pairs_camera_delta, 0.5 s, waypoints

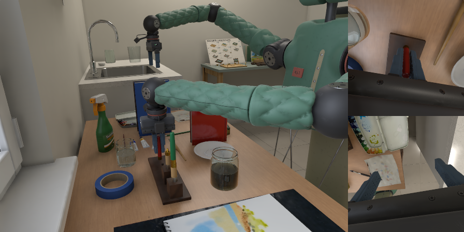R -108 -284 1376, 4 95 32, -38 -28 88, 110. L -52 115 875, 4 95 32, 97 -12 22, 13. Base. Camera 439, -4 -95 -32

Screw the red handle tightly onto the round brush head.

R: position x=+0 y=+0 z=+0 | L: position x=+8 y=-43 z=-59 rotation rx=-0.4 ry=-7.4 rz=-2.6 grip=-13 | base forward=+0 left=+0 turn_left=+0.0
